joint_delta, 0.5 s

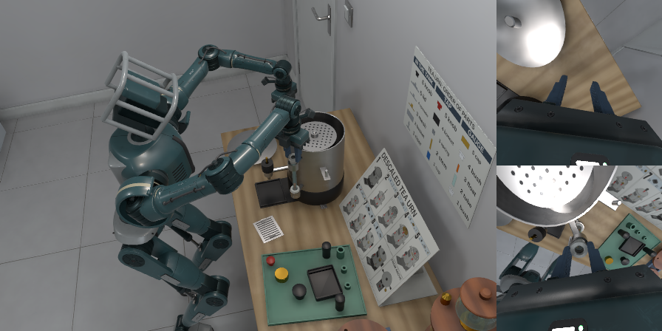R joints 120 8 -104 66 -60 93 3, 510 -17 299, 2 0 -100, 78 -62 1, 30. L joints 108 63 -113 85 98 -83 -21, 490 417 132, 1 0 -100, 65 76 1, 44. Torso joints 332. Base. Camera 518 -1146 1432, -10 69 -71, 99 2 -11

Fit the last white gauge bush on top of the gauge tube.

R497504499508497496502487 B500500500
